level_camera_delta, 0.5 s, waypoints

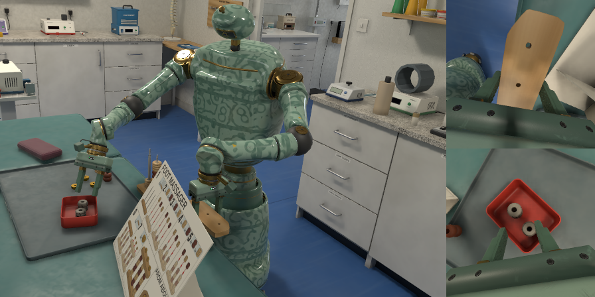R -392 683 1242, -15 87 -47, -96 -1 27, 50. L 5 673 1121, 0 100 0, -83 0 -55, 68. Base. Camera 1463, 3 37 93, 100 -8 0

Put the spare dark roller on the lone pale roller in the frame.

R649508440492482502500 L500499500500500500495 B500500500
